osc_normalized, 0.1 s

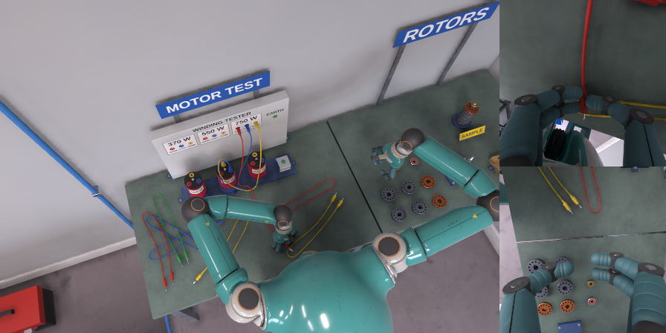R 398 -377 193, 10 20 -98, 100 0 10, 22, tips 0 -20 129, 12 19 130, -12 19 131. L 272 29 14, -23 0 -97, 37 -93 -9, 4, tips 0 12 130, 12 -8 130, -12 -9 131. Base. Camera -72 202 1548, 42 -9 -90, -30 -95 -5

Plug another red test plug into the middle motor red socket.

[0.000, 0.000, 0.000, 0.000, 0.000, 0.000, 0.65, 0.000, 0.000, 0.000, 0.000, 0.000, 0.000, 0.000, 0.000, 0.000, 0.027, 0.016, 0.064, -0.013, 0.004, 0.095, 1.00, 0.000, 0.000, 0.000, 0.000, 0.000, 0.000, 0.000, 0.000, 0.000, 0.000, 0.000, 0.000]
